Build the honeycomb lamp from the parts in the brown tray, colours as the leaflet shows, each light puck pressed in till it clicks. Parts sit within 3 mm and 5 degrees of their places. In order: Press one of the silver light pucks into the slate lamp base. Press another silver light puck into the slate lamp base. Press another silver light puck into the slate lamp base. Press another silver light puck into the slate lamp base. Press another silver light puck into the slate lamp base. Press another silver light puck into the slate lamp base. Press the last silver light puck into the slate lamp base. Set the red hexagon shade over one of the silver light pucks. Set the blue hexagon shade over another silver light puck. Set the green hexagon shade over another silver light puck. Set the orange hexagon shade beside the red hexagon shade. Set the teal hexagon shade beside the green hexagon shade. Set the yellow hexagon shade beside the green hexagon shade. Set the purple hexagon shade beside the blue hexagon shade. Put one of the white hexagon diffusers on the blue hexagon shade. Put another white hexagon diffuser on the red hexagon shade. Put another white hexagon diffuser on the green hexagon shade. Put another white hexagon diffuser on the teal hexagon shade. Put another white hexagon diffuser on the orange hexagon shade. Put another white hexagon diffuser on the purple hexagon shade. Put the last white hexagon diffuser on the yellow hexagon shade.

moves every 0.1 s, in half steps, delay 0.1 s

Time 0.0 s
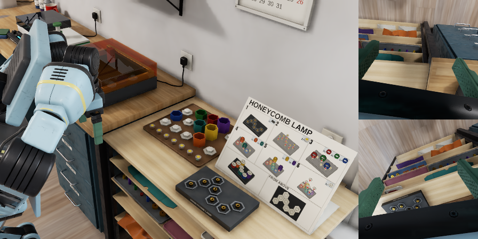C534 R443653457500600500445500583110e429624386 L406677522501600499445501584110e364644583

hold
R500496500 L500496500
R498486500e502490500 L498486500e508502500
R498474498e500476498 L498474498e514496500
R498464498e498464498 L500464498e512484498
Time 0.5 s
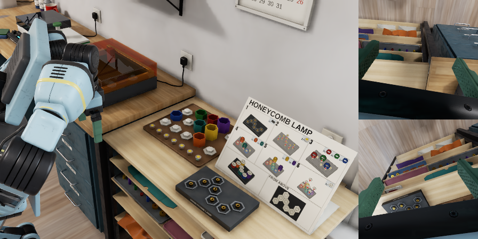C534 R443650457500600500445500583110e429623386 L405674522501600499445501584110e365644583

R500454500e498460500 L500454500e508476496
R500444500500500498500e496456504 L500444500500500498500e506470492
R500450500e494458502 L500450500e504468494
R498458500e496460500 L500458500e502468494
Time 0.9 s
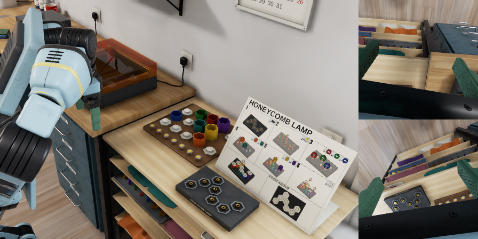C534 R443640456501600500445500583110e429614386 L405664522501600499445501584110e367640582

R500460500e496462500 L500460500e502470496
R500460500e496462500 L500460500e502468494
R500462500e496462500 L500460500e502468494
R500460500e496460500 L500458500e500466494
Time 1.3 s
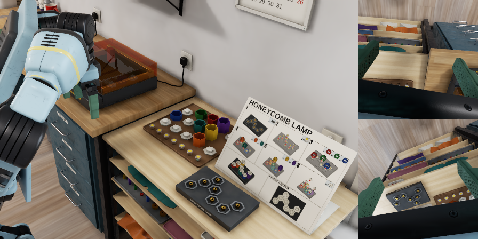C534 R443630456501600500445500583110e427603386 L405654522501600499445501584110e367631581

R500458500e496460500 L500460500e500466494
R500458500e496458500 L500460500e500466494
R500460500e494458498 L500462500e500466496
R500462500e494458498 L500462500e498464494
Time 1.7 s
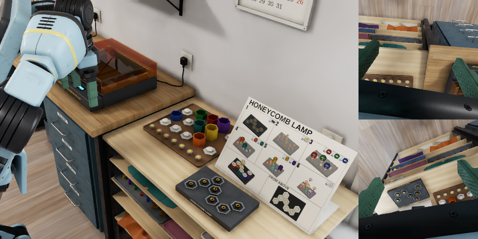C534 R443622456501600500445500583110e427597386 L405646522501600499445501584110e367625580

R500460500e494458498 L500460500e498464494
R500462500e496458498 L500460500e500468494
R502468502e496456498 L500466500e500470496
R504478502e498460496 L502478500e498476498
